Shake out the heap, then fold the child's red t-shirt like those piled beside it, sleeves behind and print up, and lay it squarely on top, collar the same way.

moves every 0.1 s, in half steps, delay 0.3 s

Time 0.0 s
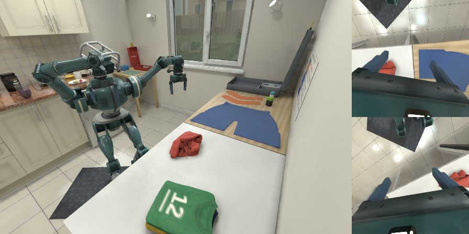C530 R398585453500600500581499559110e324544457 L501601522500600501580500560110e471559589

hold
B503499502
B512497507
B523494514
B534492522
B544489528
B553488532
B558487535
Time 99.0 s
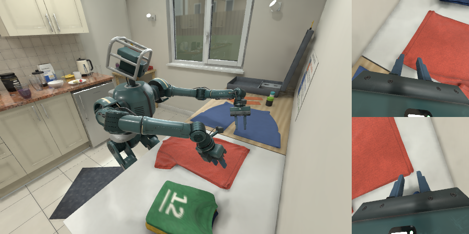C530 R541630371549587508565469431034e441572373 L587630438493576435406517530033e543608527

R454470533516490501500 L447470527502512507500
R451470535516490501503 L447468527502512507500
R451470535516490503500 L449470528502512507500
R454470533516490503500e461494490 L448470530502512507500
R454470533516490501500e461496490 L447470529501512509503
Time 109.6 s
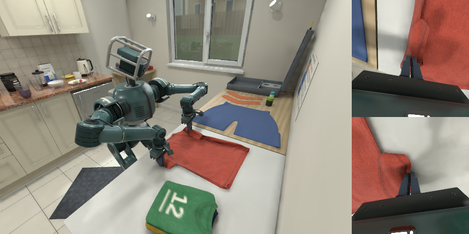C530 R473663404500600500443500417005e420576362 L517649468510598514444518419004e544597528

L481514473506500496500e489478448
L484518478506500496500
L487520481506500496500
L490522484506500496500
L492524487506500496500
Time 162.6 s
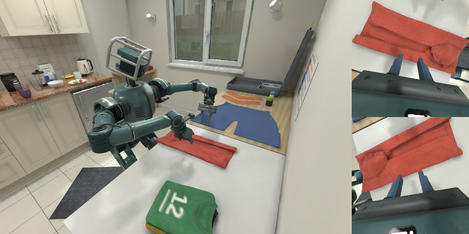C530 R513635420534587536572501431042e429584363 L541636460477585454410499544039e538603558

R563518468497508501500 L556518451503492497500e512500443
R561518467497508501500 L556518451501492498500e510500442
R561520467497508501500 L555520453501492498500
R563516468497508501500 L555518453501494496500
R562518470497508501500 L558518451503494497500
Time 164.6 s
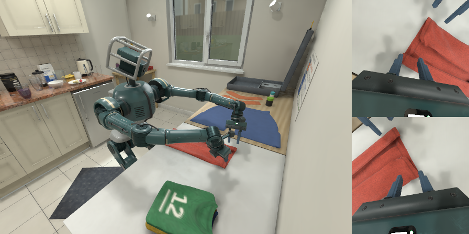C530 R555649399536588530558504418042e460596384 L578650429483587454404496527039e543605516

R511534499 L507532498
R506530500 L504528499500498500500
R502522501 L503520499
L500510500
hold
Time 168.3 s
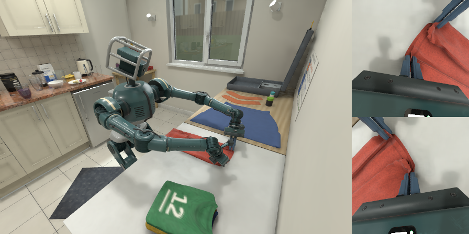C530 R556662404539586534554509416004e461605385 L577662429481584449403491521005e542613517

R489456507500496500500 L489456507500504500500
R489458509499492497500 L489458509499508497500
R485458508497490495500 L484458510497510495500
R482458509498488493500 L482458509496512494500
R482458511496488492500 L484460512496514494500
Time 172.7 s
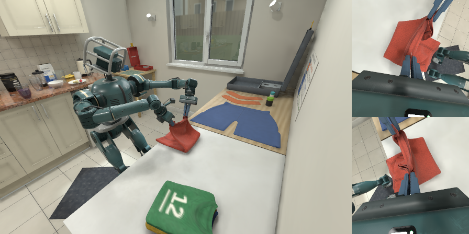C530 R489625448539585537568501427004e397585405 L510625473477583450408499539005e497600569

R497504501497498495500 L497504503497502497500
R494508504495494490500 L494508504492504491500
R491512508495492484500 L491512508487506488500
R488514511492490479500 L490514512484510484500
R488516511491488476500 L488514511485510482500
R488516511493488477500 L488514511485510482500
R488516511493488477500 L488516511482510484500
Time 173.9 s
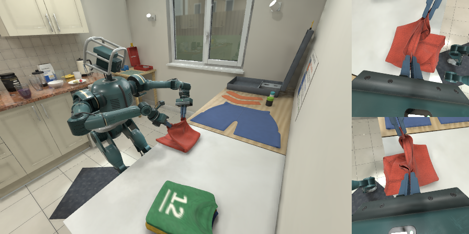C530 R485631452557574535573472438004e387590398 L505631477488575435416528547005e493606584

R488518511492490479500 L486516510484510484500
R488518513490490478500 L488518511485508482500
R486520512488494477500 L488522513485504481500
R486524512488498479500 L488524513485502481500
R488526511486500479500 L488526511485500481500
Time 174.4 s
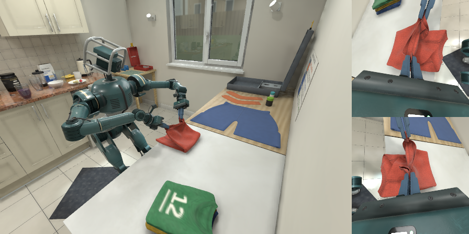C530 R481635455569563536571452449004e380595395 L502635480493566425427548549005e489609594

R488526511486500479500 L488526511485500481500
R488524511486500479500 L488526511486500479500
R488524511484500478500e484554503 L488526511486500479500
R488524511484500478500 L488526511485500481500
R488524513486500479500e477572512 L488526511485500481500
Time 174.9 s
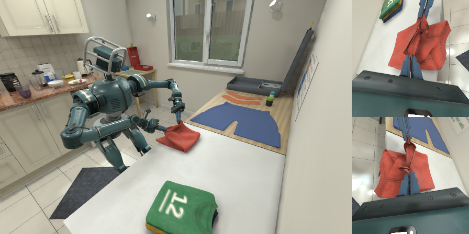C530 R477642459579552531561433458004e376605394 L498641483503555416439568542005e483610603

R489520509487500481500e467600525 L489522509487500481500
R491516508490500484500e457620541 L490518505490500484500
R492516504490500484500e448634563 L492516504490500486500
R493518502489500482500e441638586 L491518501488500486500
R490520499489502482500e439628600 L489518501488500484500
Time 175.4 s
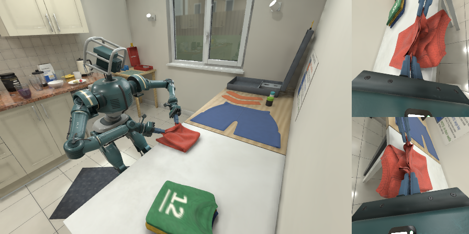C530 R474648462588540525547417468004e370625397 L495648486512542410454583532005e478612609

R489522496487502481500e440602603 L489520501489500482500
R485524495487502481500e440576594 L486522498487500481500
R485524493487502481500e447548573 L487522496487500481500
R488520492490502486500e461526544 L489518494490498486500
R490512493492502491500e476512522 L494512494494498492500
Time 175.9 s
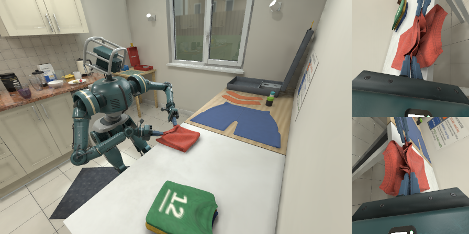C530 R471654462594527522531408479004e352661424 L492654487518528406469592522005e471625612

Re489504509 L497506497
hold
hold
hold
hold
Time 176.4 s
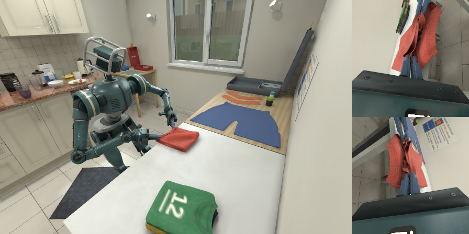C530 R468657460596520519523404485004e346665430 L489657486521521404477596516005e465635611

hold
R502500501
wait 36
R500502500e497490503 L500502500e494498498
Re494482506 Le490494497
Re493478508 Le491490495
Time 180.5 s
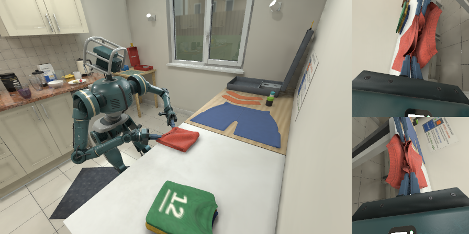C530 R468657461596520519523404484004e346665430 L489657486521521404477596516005e465635611

Re493476510 L500502500500500500500e491488495
Re493472510 Le489486494
Re493468510 L500502500e489484494
Re493466510 Le490480493
R500502500e494464511 Le490478493
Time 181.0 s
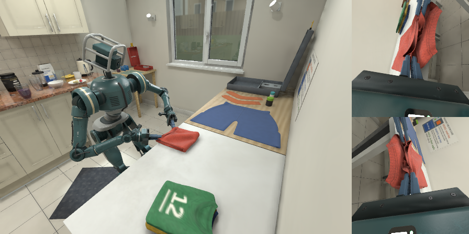C530 R468657461596520519523404484004e345660432 L489657486521521404477596516005e463633611

Re495464509 L500502500e490478491
Re497464510 Le490478491
Re498464508 Le492476491
R500500500e500464506 L500500500e492476491
Re500464506 Le493476489
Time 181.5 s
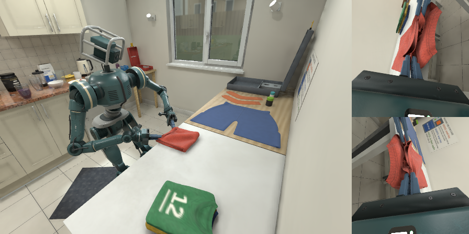C530 R468657461596520519523404484004e343651434 L489657486521521404477596516005e460627609

Re502462507 Le493474489
R500500500e502462507 Le494474487
Re503466505 Le495476490
Re503472503 Le497480491
R500498500e503478503 L500498500e496486492
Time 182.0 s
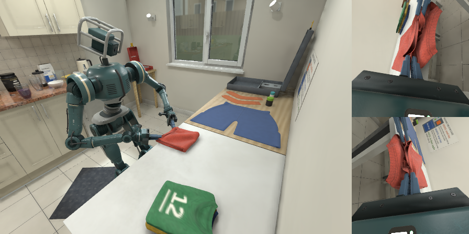C530 R468657461596520519523404484004e343640436 L489657486521521404477596516005e458620606

Re503484503 Le497490495
hold
hold
hold
hold
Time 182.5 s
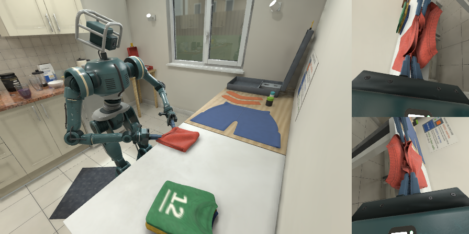C530 R468657461596520519523404485004e343633437 L489657486521521404477596516005e457616604

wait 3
R497500501 L497500503
R494500504 L493500508
R492500506 L487500515
R491500508 L482502517e489490513
R489502507 L481502519
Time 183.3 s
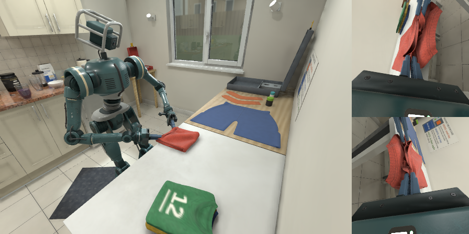C530 R468657461596520519523404484004e343633437 L489657486521521404477596516005e457615604

R489502507 L482502517
R492502506 L485502514
R494500504 L491500510
L494500504
hold
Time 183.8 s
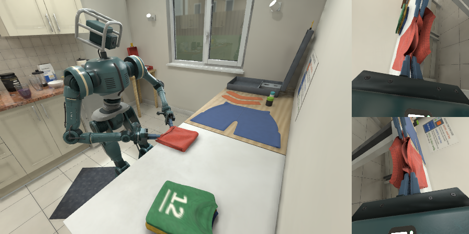C530 R466658463596520519523404485004e341633439 L485658490521521404477596516005e453614608

hold
hold
hold
R499500502500500500512 L500500500500500500511
hold
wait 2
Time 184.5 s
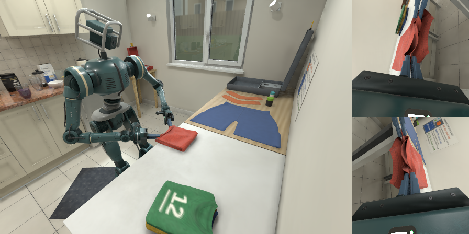C530 R465658463596520519523404484004e340633440 L483658492521521404477596516005e452613609

R500500500500500500504 L500500500500500500504
R498498499 L499498502
R494494498500500500503 L499494504500500500503
R489494496 L498494512
R482498496500500500503 L496496520501500498503
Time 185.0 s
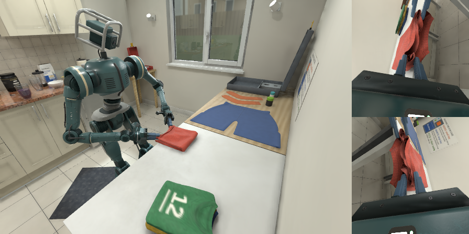C530 R465658463596520519523404484020e340633440 L483658492521521404477596516020e452613609

R477500495499500497500 L495500523499502497500e506480514
R475500494497500495504 L495500523497504497504e513478512
R475502494497500495500 L494502525495504496500e511480512
R476502496497500495504 L492502525495504496504
R476502496497500495500 L495502523497504497500
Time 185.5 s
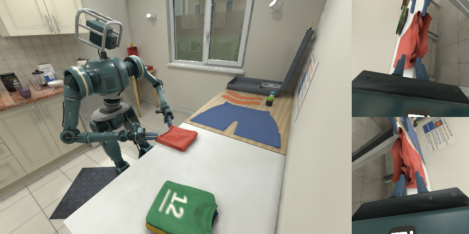C530 R461657463596519519522404485026e336632439 L482657495520520404478596516026e452610612

R477502495497500495513 L496504524497504497513
R479506493496500494500e485490489 L498508520496504494500e511488504
R483510493494500492519e492490485 L501512515494502492519e509496497
R487516489494500492500e497494489 L507514511494500492500e504504493
R488520490494500492522e501496490 L508518507494500492522e503510490
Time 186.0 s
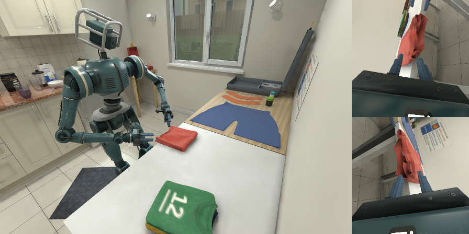C530 R454657461597515519518402487043e330630439 L481657502517516403482598513043e454606615

R490520491494500492500 L508520507492500491500e502514486
R491520489492500491515 L508520507493500489515e502514486
R492516491494500492500 L507516504494500492500e504510489
R493514496496500494500e506496487 L505512504497500495500e505506491
R497508497e506496487 L503506503499500497500
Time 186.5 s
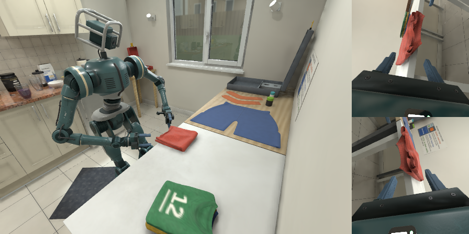C530 R450661459598509518510401492078e329628436 L482662505517509402490599507078e456607613

Re504498495
hold
hold
hold
hold
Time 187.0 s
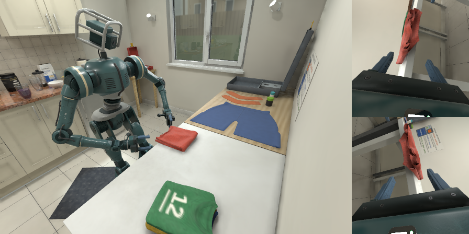C530 R449664457598505518506400496085e330628433 L483664506518505402494600504085e456608611

R504496501501500498497 L498498493500500500497
R510492503501500498491 L498494487498500499491e508500494
R516490503 L498490480499500497500e514500490
R520488504499500497496e516504497 L500488475499500497496e514500490
R523488505e521504494 L498490472
R525492506e521504498 L498492472
R525494506e521504498 L501494471
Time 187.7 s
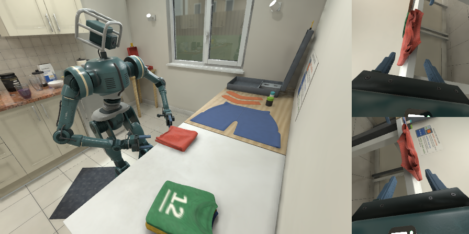C530 R451663458598504518505400496073e331628434 L483663503518504402495600503073e458608610

R525496506 L503496472
R530498505 L503498470
R530498505 L505500472
R524500504e524504497 L504500476
R516500503e519500493 L503500484
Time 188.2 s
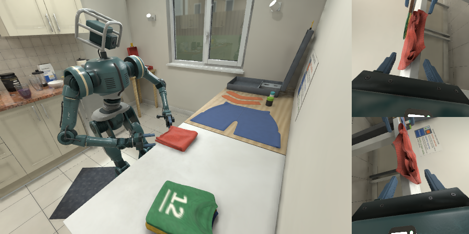C530 R459661459598503518504400496072e337629433 L483661495518504402496600503072e459611606

R508500501e509500497 L502500492
hold
hold
hold
hold
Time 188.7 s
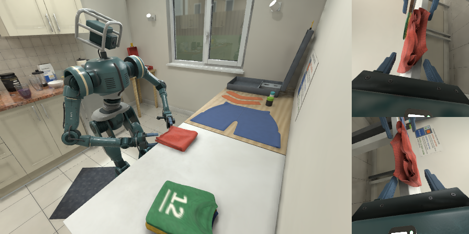C530 R463661460598503518504400496072e342630433 L484661490518504402496600503072e460613603

hold
R498502499
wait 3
R502500501 L501500496
R508500502 L501500492
R512500502 L501500490
R512498502 L501500490
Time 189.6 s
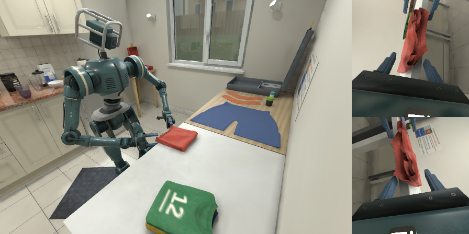C530 R463661460598503518504400496072e342630433 L484661490518504402496600503072e460613603

R510498503 L501500490e509500490
R510500503498500499500 L503500490e511498491
R510500501 L503500490e509500492
R500500500500500500500 L500500500
hold
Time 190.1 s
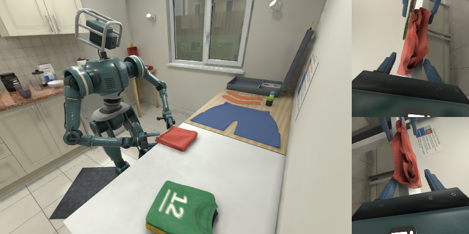C530 R466661461598503518504400496072e344631434 L484661488518504402496600503072e460614601

hold
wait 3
R504498501 L500500500
R507498504499500502500 L499500502
R510498509 L497500501
R511498512 L497500503
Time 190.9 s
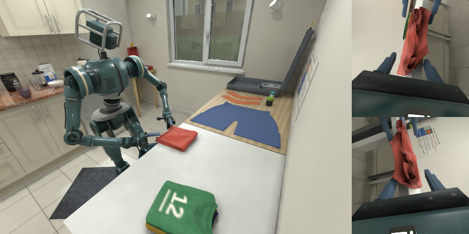C530 R466661461598503518504400497072e345631434 L485661487518504402496600503072e461614600

hold
hold
hold
R502500501501498498488
hold
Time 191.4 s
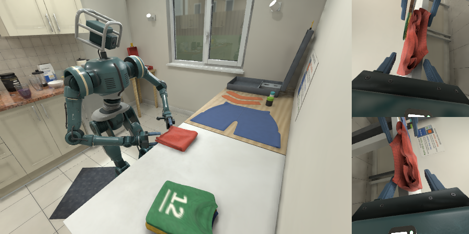C530 R467661462598505518505400497072e345632436 L484661488518504402496600503072e461614601

R503500499
hold
R503498499498500499487
hold
R503496499501502498484
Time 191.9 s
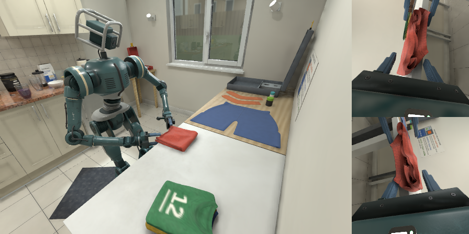C530 R467661463598504519505400497060e346632435 L484661488518504402496600503072e461614601

R503498497
R503498497501500498490
R503498497499500497490
R505498497499500497490
R505498497499500497490
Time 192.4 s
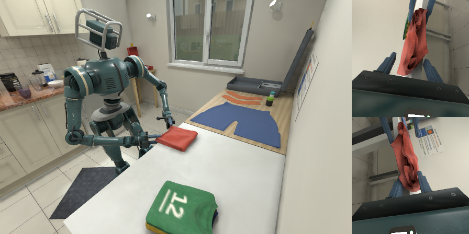C530 R467662463598505518505400497036e346632436 L484661488518504402496600503072e461614601

R505496497499502497492
hold
R505492497501500498500
hold
R505494497501500498494
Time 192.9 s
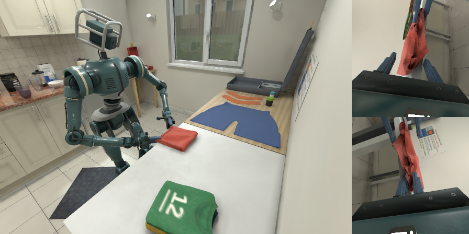C530 R467663463598505518505400498013e346632435 L484661488518504402496600503072e461614601

R505494497499502497494
hold
hold
hold
hold
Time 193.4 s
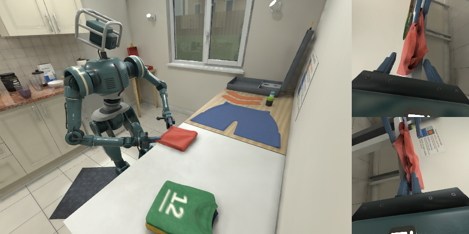C530 R467662463598505519506400497008e346632435 L484661488518504402496600503072e461614601

hold
hold
hold
R505494497501500498500
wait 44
R503496499
R501494498 L498500499
R497496501
R493498502 L497502497
R488502505501500498500 L497502497
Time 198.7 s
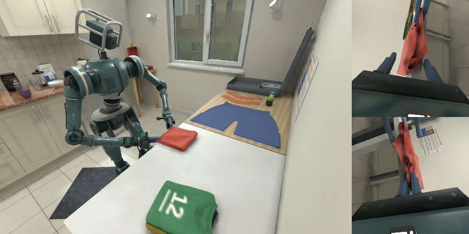C530 R467662463598505518505400497007e346632435 L484661488518504402496600503072e461614601

R488500505 L496500499
R490500505 L496500499
R491498503
R492498504499502497500 L498500499
R495500503 L498500499
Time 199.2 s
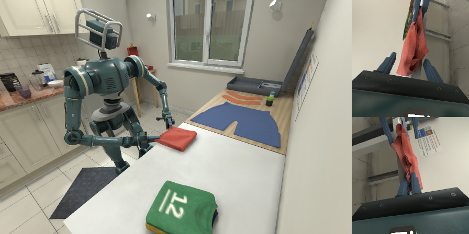C530 R465661463598503518504400497007e344632436 L483661487518504402496600503072e461614601

R497500501500500500500
hold
hold
L497500501498500499488
L497500501498500499476
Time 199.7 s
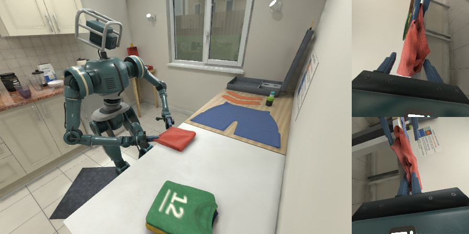C530 R464661464598503518503400497007e342632437 L483661487518504402496600503072e460614601

hold
hold
hold
L500500500500500500488
hold
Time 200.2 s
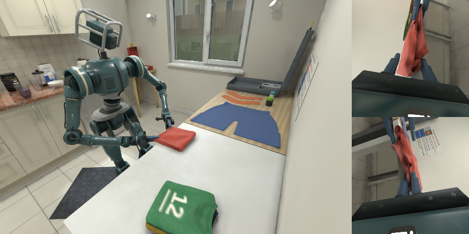C530 R464661464598503518503400497007e342632437 L482661487518503402496600502049e460615601

hold
hold
L500500500500500500488
hold
hold
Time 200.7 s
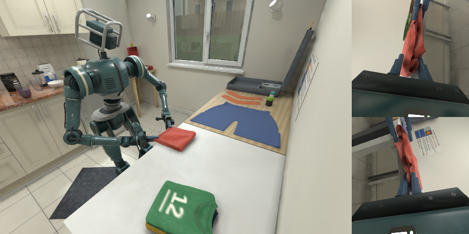C530 R464661464598503518503400497007e342632437 L482661487518503402496600502036e460615601

hold
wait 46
L500500500500500500490
L500502500500500500490
hold
L500500500500500500497
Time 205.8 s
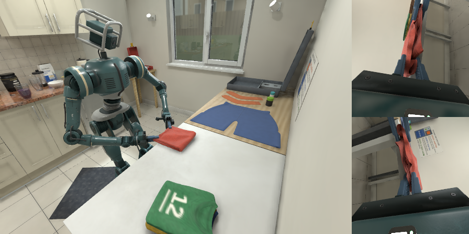C530 R464661464598503518503400497007e342632437 L482661487518503402496600502024e460615601

hold
hold
L500500500500500500494
L500500500500500500494
hold
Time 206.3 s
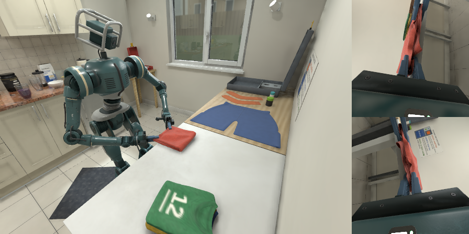C530 R464661464598503518503400497007e342632437 L482661487518503402496600502012e460615601

hold
hold
L500500500500500500490
hold
hold
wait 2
